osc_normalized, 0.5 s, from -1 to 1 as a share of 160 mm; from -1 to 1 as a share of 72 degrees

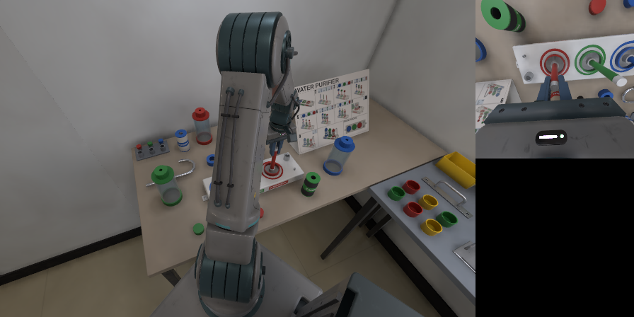R 207 -442 1004, -1 0 -100, 50 87 0, 15. Base. Head -52 49. Camera -30 92 1610, 40 -52 -75, -79 -61 0

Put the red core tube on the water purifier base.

[-0.001, 0.000, 0.110, 0.000, 0.000, 0.000, 0.99, 0.000, 0.000, 0.000, 0.000, 0.000]
